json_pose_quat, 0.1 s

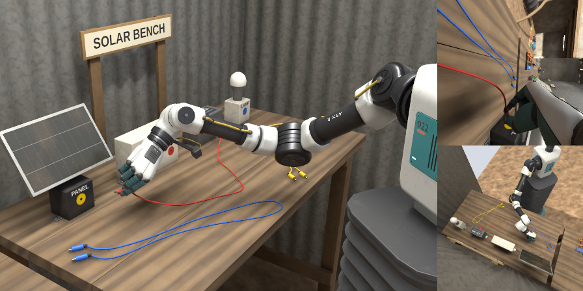R 591 -450 922, 64 -25 -73, 28 96 -8, 1, tips 15 36 124, 16 59 126, 7 45 63, -10 43 57, -22 41 51. Base. Camera 677 677 1539, -26 -88 -40, -96 27 2
{"arm": {"position": [0.591, -0.450, 0.922], "rotation": [0.359, 0.117, 0.921, -0.091], "gripper": 0.001, "thumb": [0.015, 0.036, 0.124], "index": [0.016, 0.059, 0.126], "middle": [0.007, 0.045, 0.063], "ring": [-0.010, 0.043, 0.057], "little": [-0.022, 0.041, 0.051]}, "base": [0.000, 0.000, 0.000]}

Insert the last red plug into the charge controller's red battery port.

{"arm": {"position": [0.574, -0.442, 0.935], "rotation": [0.340, 0.218, 0.903, -0.150], "gripper": 0.000, "thumb": [0.015, 0.043, 0.122], "index": [0.017, 0.049, 0.123], "little": [-0.021, 0.041, 0.051]}}
